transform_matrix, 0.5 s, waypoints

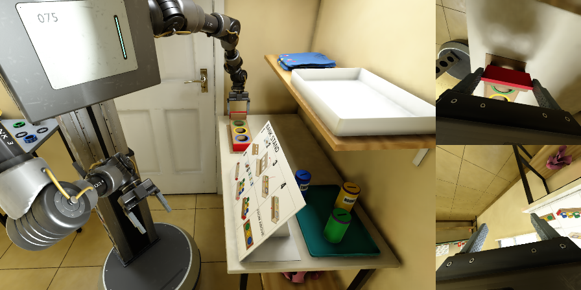R 278 -17 95, 77 6 -64, -7 100 0, 91. L -10 750 87, 16 -16 -98, 69 72 0, 101. Base. Camera 741 -204 700, -57 59 -57, 73 69 -1
right matrix: -0.636 -0.068 0.769 0.278 -0.040 0.998 0.055 -0.017 -0.771 0.004 -0.637 0.095; gripper: 0.091
left matrix: -0.703 0.694 0.156 -0.010 0.676 0.720 -0.157 0.750 -0.221 -0.004 -0.975 0.087; gripper: 0.101
base: 0.000 0.000 0.000

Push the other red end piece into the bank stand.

right matrix: -0.636 -0.068 0.769 0.278 -0.040 0.998 0.055 -0.016 -0.771 0.004 -0.637 0.095
left matrix: -0.702 0.694 0.158 -0.011 0.678 0.720 -0.148 0.750 -0.217 0.003 -0.976 0.046; gripper: 0.099
